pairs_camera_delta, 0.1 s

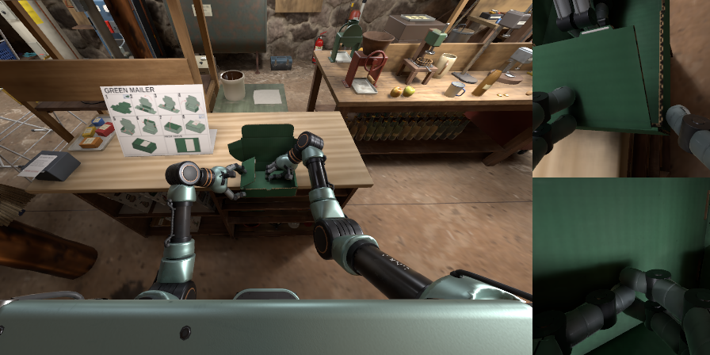R 18 1 766, -56 50 66, -83 -32 -47, 0, tips 0 1 141, 12 7 146, -12 6 145. L -93 20 680, 59 12 80, 7 98 -20, 69, tips 0 43 146, 12 -43 147, -12 -42 146. Base. Head 0 53. Camera 1485, 0 -60 -80

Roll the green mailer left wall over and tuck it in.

R: position x=-1 y=+11 z=+11 rotation rx=-0.6 ry=+0.8 rz=-0.4 thumb thumb_x=+0 thumb_y=-3 thumb_z=+2 index index_x=+0 index_y=-6 index_z=-1 middle middle_x=+0 middle_y=-3 middle_z=-1 | L: position x=+5 y=+4 z=+8 rotation rx=-3.0 ry=+0.7 rz=+5.1 grip=-1 thumb thumb_x=+0 thumb_y=+0 thumb_z=+0 index index_x=+0 index_y=+1 index_z=+0 middle middle_x=+0 middle_y=+0 middle_z=+0 | base forward=+0 left=+0 turn_left=+0.0
